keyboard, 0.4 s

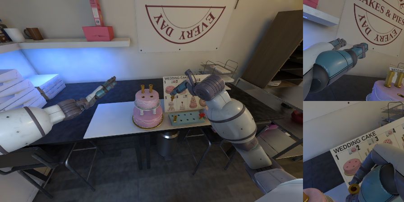R 142 343 547, -62 69 38, 52 1 85, 6, tips 21 41 153, 24 78 154, 9 56 79. L -226 376 540, 81 48 33, 8 46 -89, 58, tips 88 -109 107, 46 -181 114, 8 -193 122. Base. Head -18 37. Camera 1473, 0 61 79, 100 0 0

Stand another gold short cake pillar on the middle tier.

R> a68 r39 w8 x6 L> x1
